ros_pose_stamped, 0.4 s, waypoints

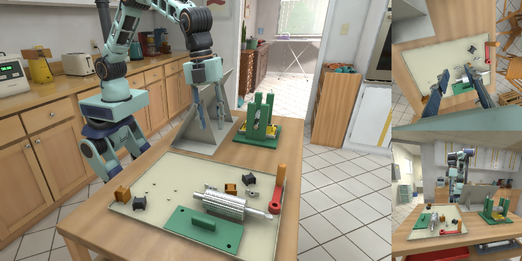R 607 -224 208, 17 -4 -98, 98 5 17, 47. Base. Camera 824 -807 487, -38 81 -44, 91 41 -3
pose: {position: {x: 0.6068, y: -0.2236, z: 0.2079}, orientation: {x: 0.687, y: 0.722, z: 0.044, w: 0.076}}
gripper: {position: 0.0466}
base: {forward: 0.0000, left: 0.0000, turn_left: 0.000}

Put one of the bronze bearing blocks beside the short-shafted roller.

pose: {position: {x: 0.5231, y: -0.3351, z: 0.1807}, orientation: {x: 0.683, y: 0.725, z: -0.036, w: 0.086}}
base: {forward: -0.0001, left: -0.0002, turn_left: 0.000}
